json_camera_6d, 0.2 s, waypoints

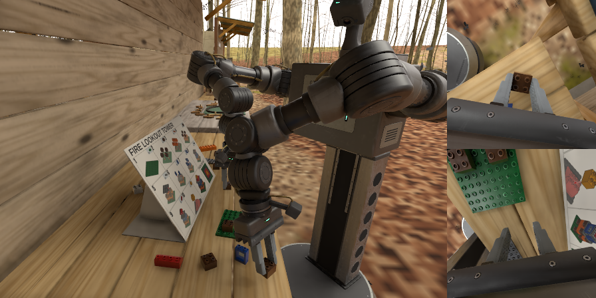R 30 123 823, -1 94 34, -98 -8 20, 41. L 95 253 542, 19 97 13, -73 22 -64, 31. Base. Camera 1237, 1 -94 -34
{"right": {"position": [0.030, 0.123, 0.823], "rotation": [-0.219, 0.327, -0.919, -0.976, -0.083, 0.203], "gripper": 0.041}, "left": {"position": [0.095, 0.253, 0.542], "rotation": [0.655, -0.027, -0.755, -0.732, 0.223, -0.644], "gripper": 0.031}, "base": [0.000, 0.000, 0.000]}

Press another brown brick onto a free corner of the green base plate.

{"right": {"position": [0.028, 0.104, 0.874], "rotation": [-0.227, 0.332, -0.915, -0.974, -0.089, 0.210], "gripper": 0.041}, "left": {"position": [0.087, 0.214, 0.562], "rotation": [0.535, -0.005, -0.845, -0.831, 0.181, -0.527], "gripper": 0.000}, "base": [0.000, 0.000, 0.001]}
